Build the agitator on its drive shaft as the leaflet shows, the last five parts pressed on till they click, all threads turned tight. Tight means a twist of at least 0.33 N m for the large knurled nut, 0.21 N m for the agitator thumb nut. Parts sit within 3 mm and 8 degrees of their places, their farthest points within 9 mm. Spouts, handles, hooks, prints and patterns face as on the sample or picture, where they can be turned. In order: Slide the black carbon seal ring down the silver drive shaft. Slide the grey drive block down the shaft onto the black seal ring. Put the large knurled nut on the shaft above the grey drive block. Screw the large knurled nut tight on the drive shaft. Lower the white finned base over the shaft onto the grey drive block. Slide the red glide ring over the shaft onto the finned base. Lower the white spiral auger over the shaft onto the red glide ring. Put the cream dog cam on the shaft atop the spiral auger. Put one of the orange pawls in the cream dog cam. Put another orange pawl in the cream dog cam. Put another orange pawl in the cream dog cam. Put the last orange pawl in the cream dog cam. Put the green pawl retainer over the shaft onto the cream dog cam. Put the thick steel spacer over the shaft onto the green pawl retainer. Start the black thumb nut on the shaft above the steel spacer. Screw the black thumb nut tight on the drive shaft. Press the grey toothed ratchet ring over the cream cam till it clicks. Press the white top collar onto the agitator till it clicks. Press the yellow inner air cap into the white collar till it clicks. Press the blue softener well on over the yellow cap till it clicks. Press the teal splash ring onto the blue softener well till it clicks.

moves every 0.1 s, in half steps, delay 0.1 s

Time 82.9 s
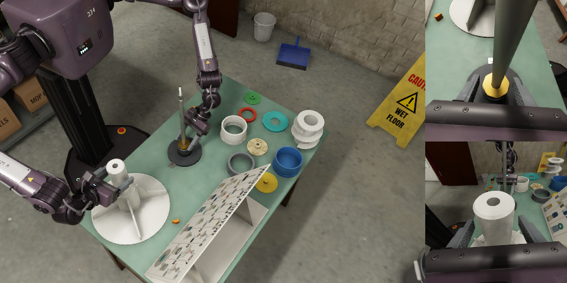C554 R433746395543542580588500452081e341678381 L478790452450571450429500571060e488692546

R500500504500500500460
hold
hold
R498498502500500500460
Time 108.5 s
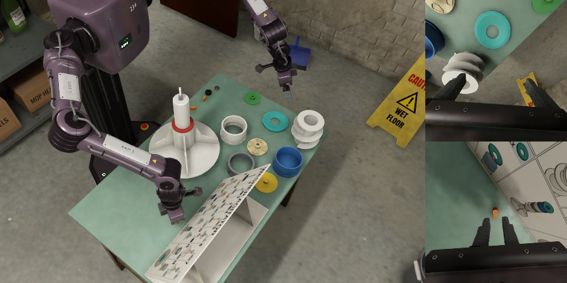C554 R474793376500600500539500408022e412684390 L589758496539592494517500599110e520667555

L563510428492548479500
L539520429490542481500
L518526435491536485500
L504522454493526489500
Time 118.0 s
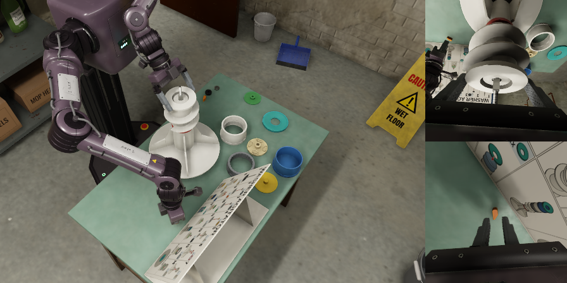C554 R474793376500600500539500408022e412684390 L480725453545582465561500579106e483625526

hold
hold
hold
L500498504498502500510
hold
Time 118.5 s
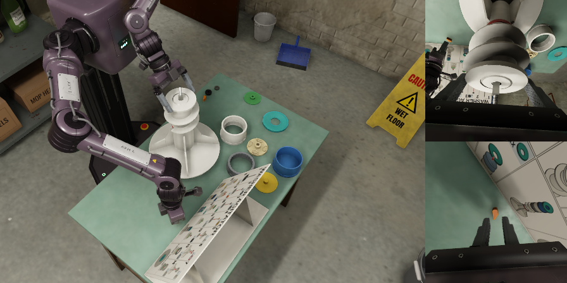C554 R474793376500600500539500408022e412684390 L480726453545582465561500579106e483625526

L500498504500500500500
hold
hold
hold
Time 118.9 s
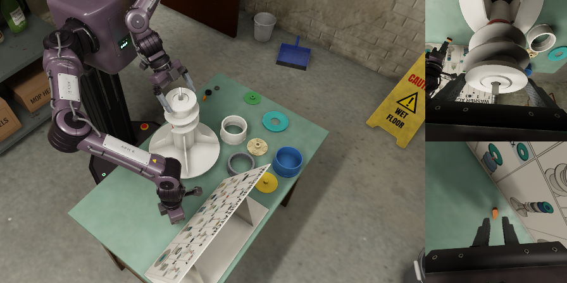C554 R474793376500600500539500408022e412684390 L480726453545582465561500579110e483625526

L498492504
L498480502
L500460502
L500438504
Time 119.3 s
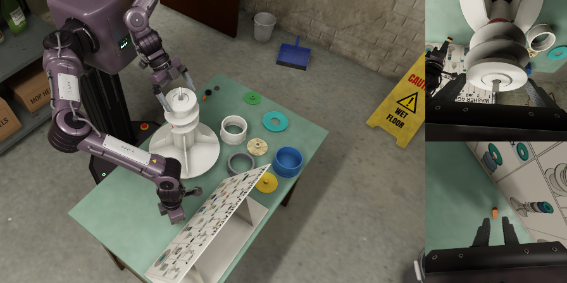C554 R474793376500600500539500408022e412684390 L480723453545582465561500579110e483623528

L500426504
L502424504
L516436506500498500460e495482534
L536460505502498500460e505490529
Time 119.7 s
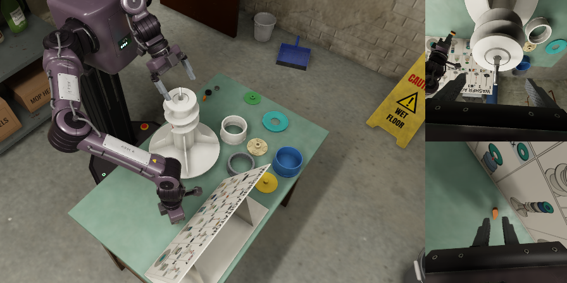C554 R474793376500600500539500408022e412684390 L481707453545582465561500579110e482619537

L558488508502496502460e522504522
L577512510504494504500
L589530513504494504460
L595548513503494506460
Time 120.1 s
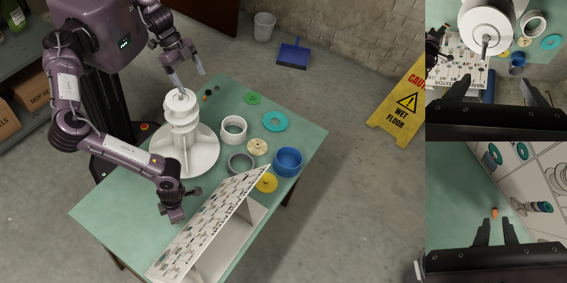C554 R474793376500600500539500408022e412684390 L495706454544584468558500581077e489621542

L593562513503494506470
L589570513504492504500
L583578512502492504500e537542488
L577584512501492506500
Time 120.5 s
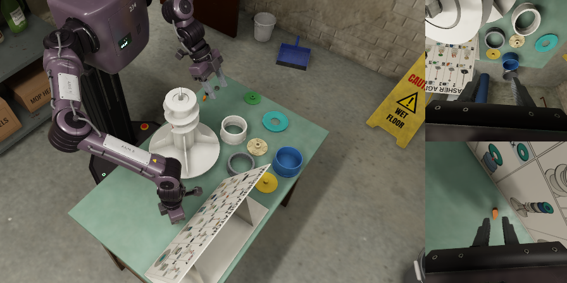C554 R474793376500600500539500408022e412684390 L516721456542587473554500584043e499630541

L571588511503492506500
L569592511504494504500
L563594510502494504500
L559596510501492506500e540580484
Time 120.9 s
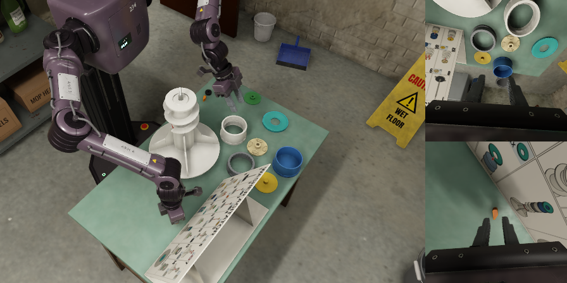C554 R474793376500600500539500408022e412684390 L532741458539589478549500587041e507643537

L556598507501492506500e549608493
L553602509501494506500e543614496
L551604511503494506500e529612493
L545604508503492506500e512598481
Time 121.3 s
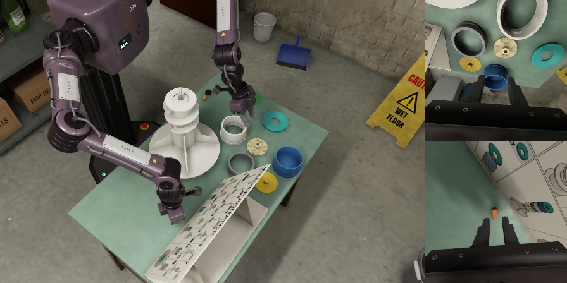C554 R474793376500600500539500408022e412684390 L545764459535592482544500590041e516666536

L539598508501492506500e503590474
Re510500503 L530588505502494504500e496584480
L520568504500496502500
L512544503500498502500
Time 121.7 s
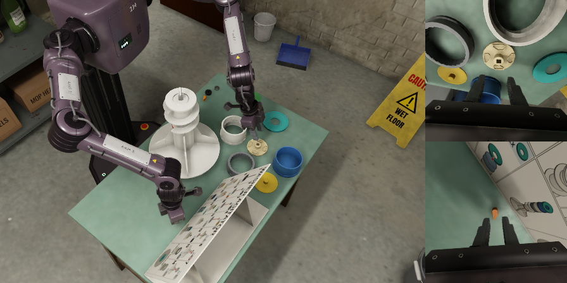C554 R474793376500600500539500408022e412683390 L553786460532594487540500592041e515683532

L506520503
hold
L498498502
hold
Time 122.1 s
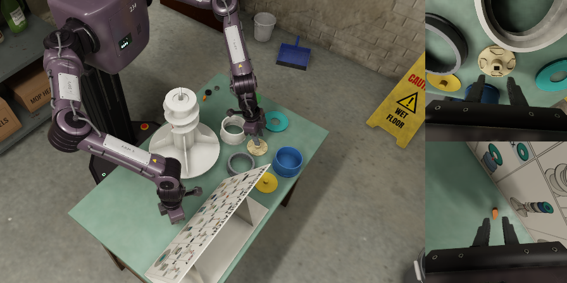C554 R474793376500600500539500408022e412683390 L555790460532594487539500592041e515685531

hold
hold
L500510504
L500522504500498500500
L500532504
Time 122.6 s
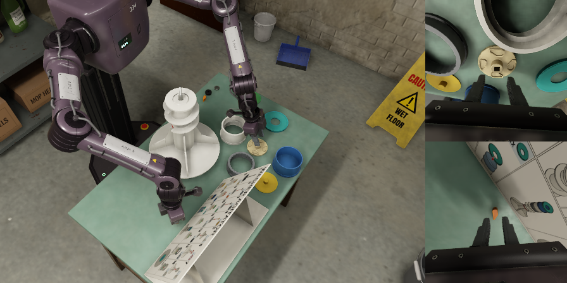C554 R474793376500600500539500408022e412683390 L555793460532594487539500592041e514687530

L500538502e489542493
L498532502e490540495
L498520504500500500478
L500506502
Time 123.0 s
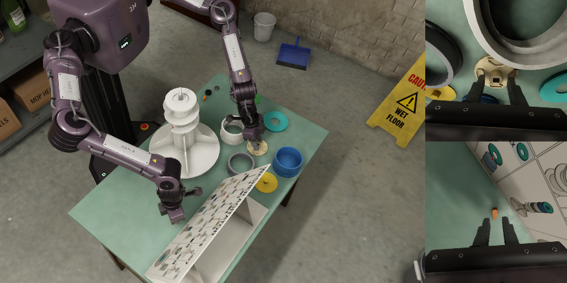C554 R474793376500600500539500408022e412683390 L555800460532594487538500592041e513693529

hold
hold
hold
hold
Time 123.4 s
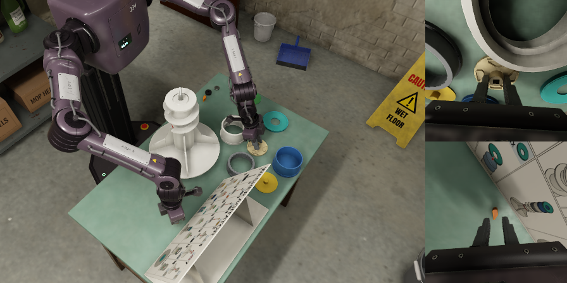C554 R474793376500600500539500408022e412683390 L555800460532594487538500592026e513693529

hold
L498486502
L498470502498504500490
L498442502498514500500
L496418502500526500500
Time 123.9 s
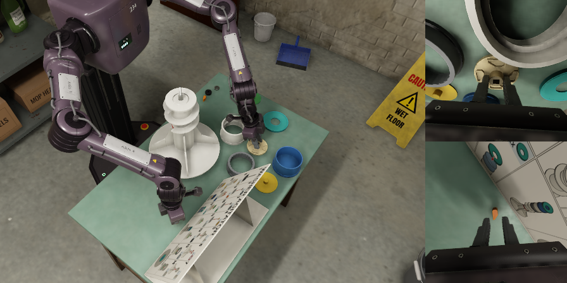C554 R474793376500600500539500408022e412683390 L555796460531594486541500591026e515689532

L494396499500536500500
L492382499500544500500
L488378499500546500500
L484378498500546502500
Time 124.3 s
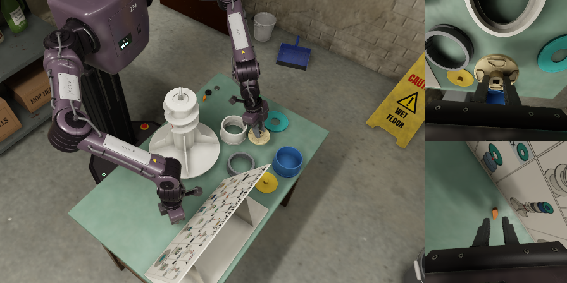C554 R474793376500600500539500408022e412683390 L554772460526594477565500576025e518672542

L478378498500546502500e493426527
L474378499500546500500
L468380499500546500500
L462382496500546500500
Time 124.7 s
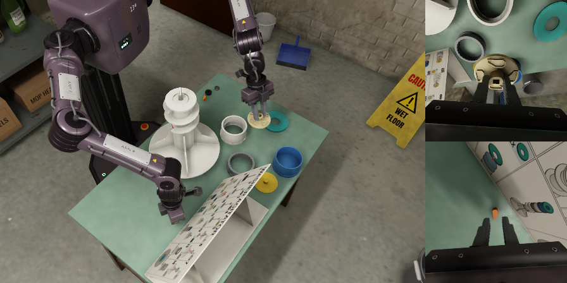C554 R474793376500600500539500408022e412683390 L549746459517594469588500548025e516656550

L452386497502546500500
L444390497502546500500
L434396496500546500500
L422402494500546502500
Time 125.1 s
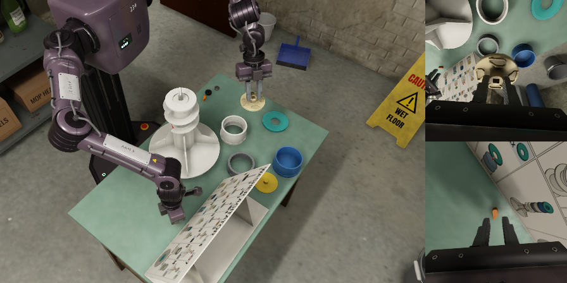C554 R474793376500600500539500408022e412683390 L538721458506594466599499515025e512644554

L410416495500546502500e472454499
L398428492500546500500
L388444491500546500500
L382458491500546502500
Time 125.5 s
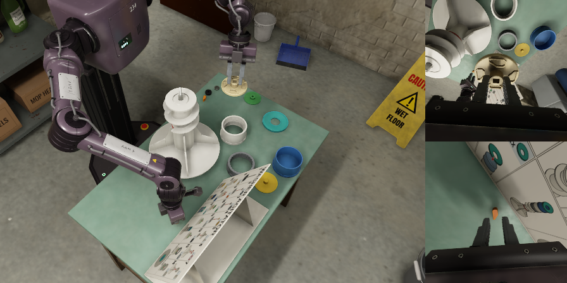C554 R474793376500600500539500408022e412683390 L517703456494594466598499479025e506634555

L378476492500546502500
L380488494500544500500
L392498496500540500500
L410502497500534502500
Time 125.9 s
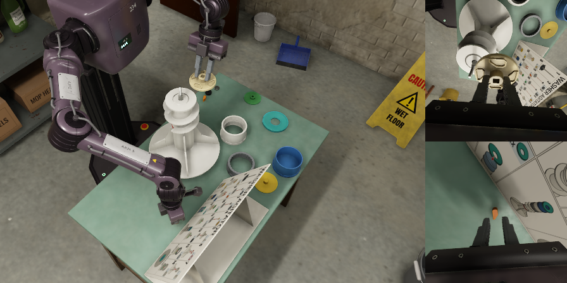C554 R474793376500600500539500408022e412683390 L491699454483594471585499447025e503631552

L438504498500524502500
L464504501498514500500
L484502502
hold
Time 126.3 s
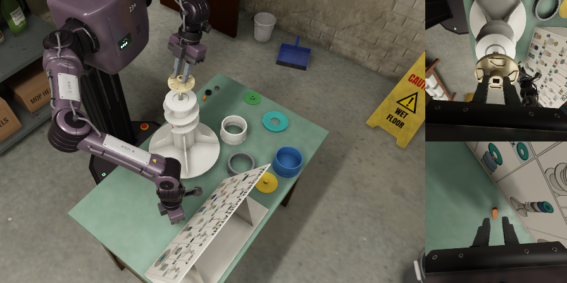C554 R474793376500600500539500408022e412683390 L478700453478594474575499434025e502631549

L498498504
hold
L500500502
L500508502500498500500
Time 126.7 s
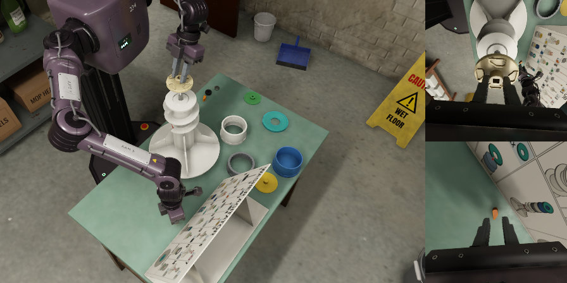C554 R474793376500600500539500408022e412683390 L478700453478594474576499435025e502631549

L498520502500496500500
L498532502
R500500502 L498538504
R500510504 L498538504
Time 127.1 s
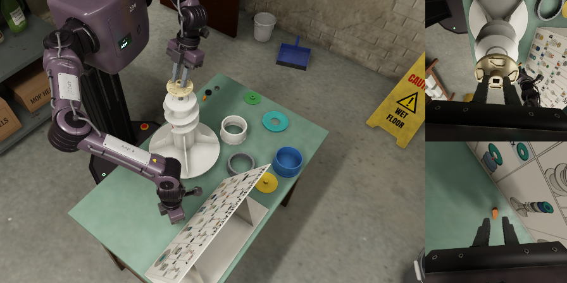C554 R474794376500600500539500408022e412683390 L478707453478594474577500436025e504634548

R499520506 L500536504e507512491
R500532504 L500530504e505508490
R500538504 L498524504
R498530504 L500522502
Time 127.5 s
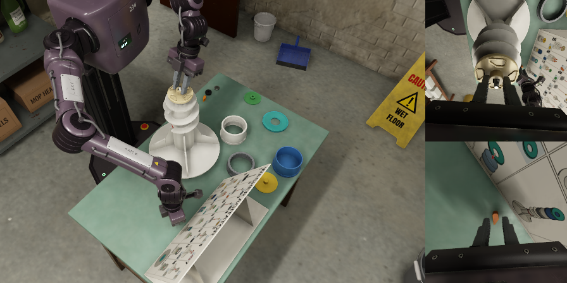C554 R474800377500600500539500408022e415687391 L478714453478594473577499436025e506636547

R500518502500500498487 L500524504
R498508502 L498518504
R500500502500500500500 L498514504
hold
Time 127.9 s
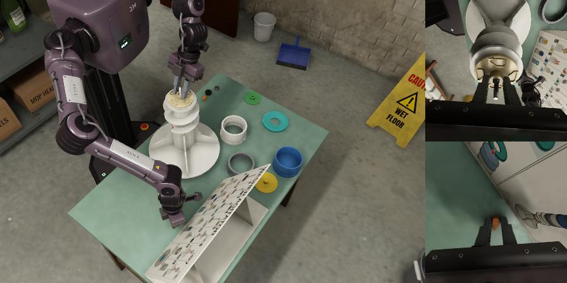C554 R474803377500600500539500408011e416689392 L478719453478594473577499436025e507638546

R498498502500500500497
R498498502
hold
hold
hold
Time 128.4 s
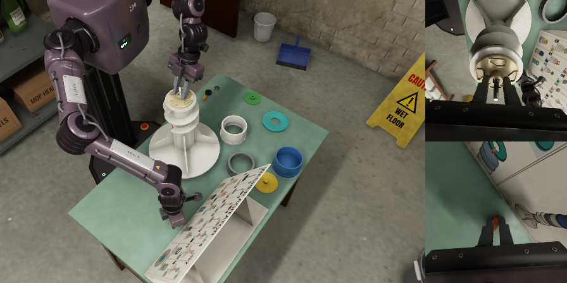C554 R474803377500600500539500408010e416689392 L478719453478594473577500436025e507638546

hold
L500504504500500500511
hold
hold
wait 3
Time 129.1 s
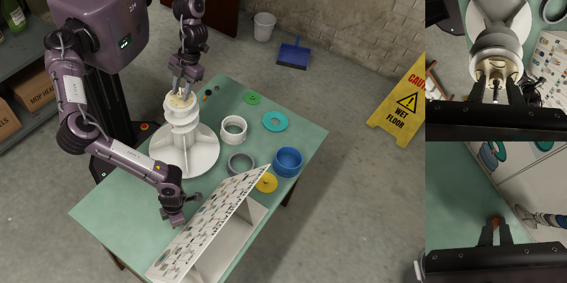C554 R474803376500600501539500408010e416689392 L478720453478594474577500436036e507639546

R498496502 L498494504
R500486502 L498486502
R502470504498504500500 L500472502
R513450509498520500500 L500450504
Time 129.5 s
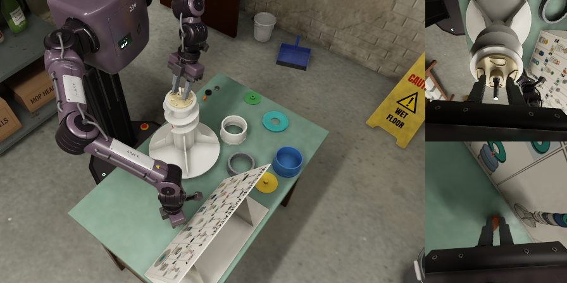C554 R474800376500600500537500407010e415687391 L478716453478594474577500436036e506637546

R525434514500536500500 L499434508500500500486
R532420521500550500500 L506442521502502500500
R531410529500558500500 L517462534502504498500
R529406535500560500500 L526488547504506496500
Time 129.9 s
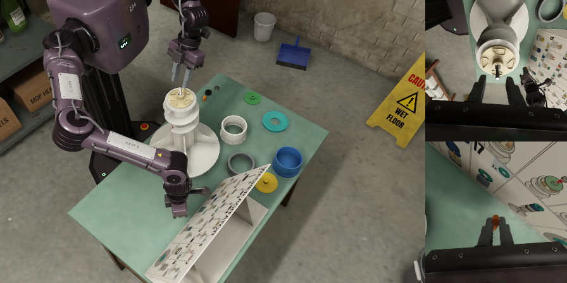C554 R481784381501600500503500400011e414682391 L480705456478594475576500435036e504633552

R525406537502562502500 L529510557504508496500
R520406540502562502500e517454508 L531536569505512494500
R520408544500562500500e515438510 L534558582507514493500
R515408548500560500500e515434513 L530574583507516493500e508514539
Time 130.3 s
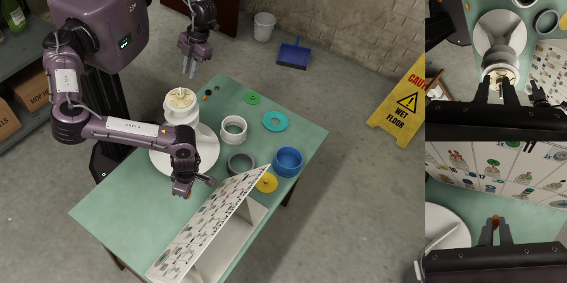C554 R486763389501600500456500410010e415672391 L488712471480596480570500429022e506634562

R511410551500560502500e514432517 L525584579507516493500
R509410553500562500500e514430521 L521590572507516493500
R507414555500562500500e512430525 L516596566507516493500
R504416559500562500500e511432529 L510600561507516491500
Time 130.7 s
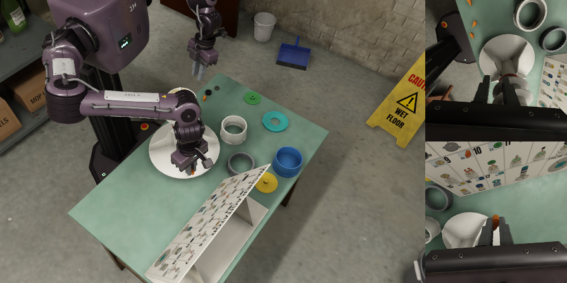C554 R489743400501600500421500439010e416656395 L493733487483598487560500420022e509639568

R502416562502562500500e509432533 L507602557507516491500
R500418566502562500500e506432537 L501604554507516491500
R497422568500562502500e506436541 L495604552505516490500e528552485
R495428574500562502500e506444541 L491606547505516490500e533570487
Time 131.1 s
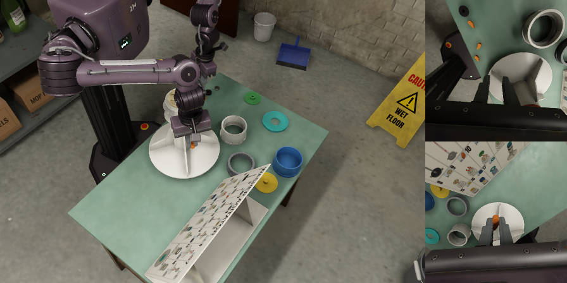C554 R489725414500600500402500482010e416641403 L493756499489599494550500413022e514648565

R494434580500562500500e502444542 L488606545505516490500e533584487
R490440583502562500500e500450540 L482606540505516490500e531598489
R486448587502560500500e500456540 L476604536503516490500e525610494
R485462589500558500500e505470533 L473590530503514490500e515590487
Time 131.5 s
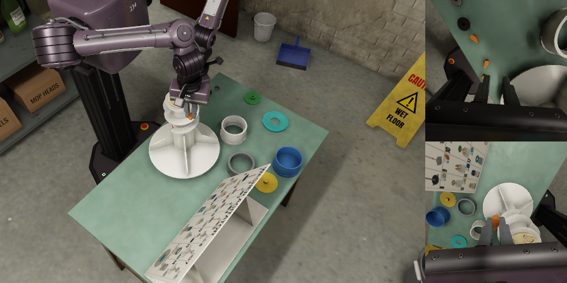C554 R488712433500600500404500529010e415629412 L490780508495600498538500408022e520669563

R484474587500556500500e509476531 L472574523503510492500
R483486569502546500500e508484523 L476552516501508494500
R487498549502532500500 L485530509500506496500e503532494
R494514525502516500500 L492512503
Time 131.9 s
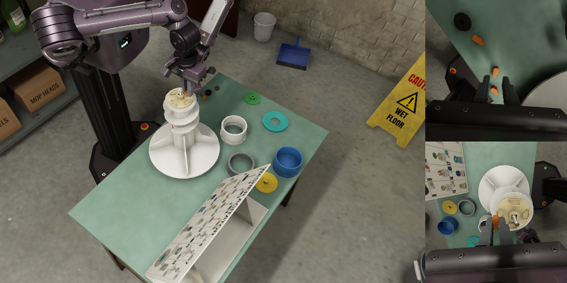C554 R485709448500600500420500559010e417626417 L485793512500600500532500405022e521680560

R497528508
R498530500
R498522500
R496512502 L498498500
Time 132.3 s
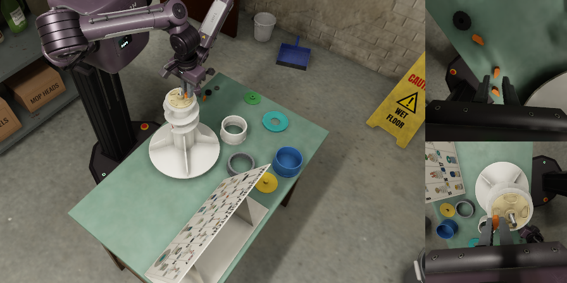C554 R485715449500600500421500561010e419628415 L485793512500600500532500405022e521680560

R496502502
hold
hold
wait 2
L498500500
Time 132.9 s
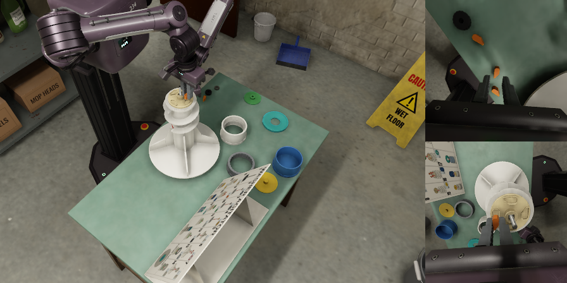C554 R485715449500600500421500561010e419628414 L485793512500600500532500405022e521680560

R498500498 L498500498
hold
hold
hold
R496504502498502500500 L500510502
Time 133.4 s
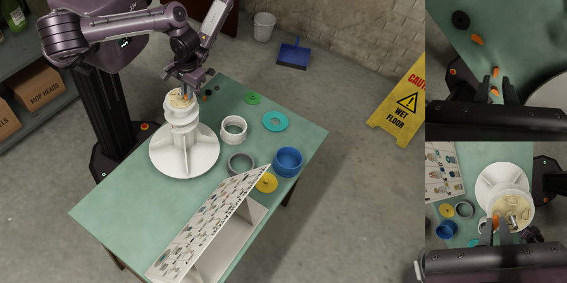C554 R485715449500600500421500561010e419629414 L485793511500600500532500405022e521680559

R494510499 L500522502
R496512500 L500534500
R498514500500502500500 L500538500e498538502
R498514500 L500532500e497538508
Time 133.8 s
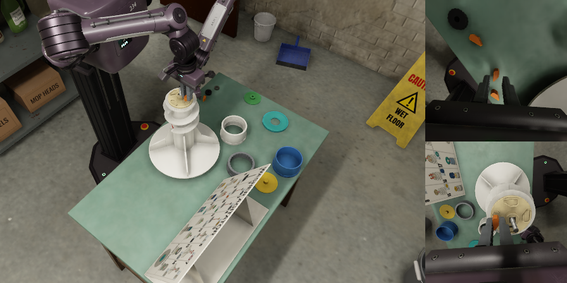C554 R485717449500600499421500562010e420630414 L485799511500600500532500405022e521686559

R498512502 L500520502500500500486e497526508
R498510502 L498508500e498514504
R496508502
hold
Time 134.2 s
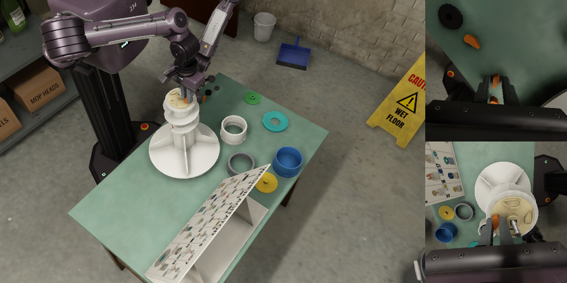C554 R485720449500600499422500562010e421630413 L485803511500600500532500405022e521690560

hold
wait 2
L500500502500500500497
hold
hold
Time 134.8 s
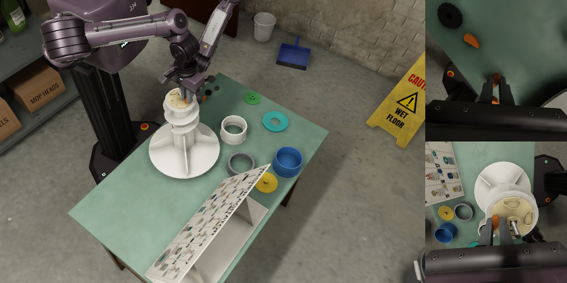C554 R485720449500600499422500562010e421631413 L485803511500600500532500405010e521690560

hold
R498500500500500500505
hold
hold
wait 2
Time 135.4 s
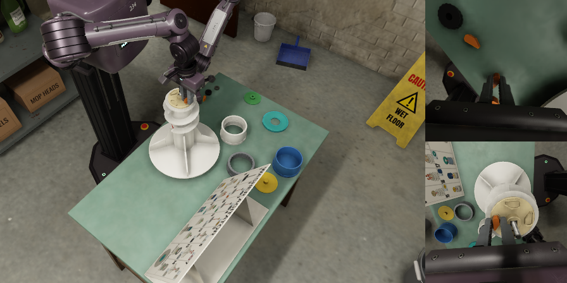C554 R485720449500600500422500562015e421631413 L485803511500600500532500405010e521690560

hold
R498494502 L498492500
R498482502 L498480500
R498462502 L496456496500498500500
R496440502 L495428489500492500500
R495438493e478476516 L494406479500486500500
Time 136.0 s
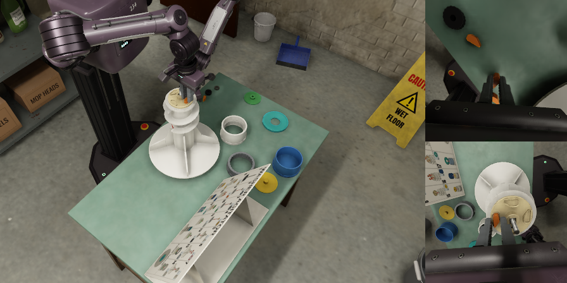C554 R485715449500600500422500562015e418628415 L485796510500600500533500406010e521684561

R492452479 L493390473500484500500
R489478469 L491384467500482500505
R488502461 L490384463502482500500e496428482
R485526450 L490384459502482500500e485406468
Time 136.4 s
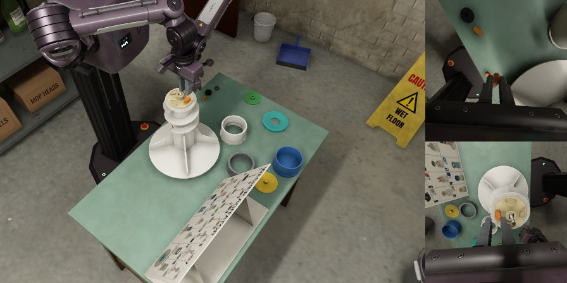C554 R483707444500600500422500562015e413626414 L484772504500600499545500411011e521670559

R480548442 L488384457500482500500e473392469
R476568433 L486386454500482500500e468402475
R477580431 L485388450500482500500e462408478
R478586434 L485392446500482500500e460420476
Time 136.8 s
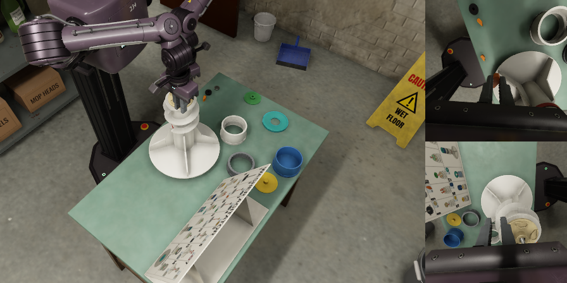C554 R479719430500600500422500562015e408633406 L481746494500600500557500418010e514648554

R478590436 L485394442500482500500e452422473
R480590436e492568453 L484398436500482500500e449432469
R480590436e491582451 L482402432500482500500e445440463
R478590434e486580458 L481412424500482502500e440444452
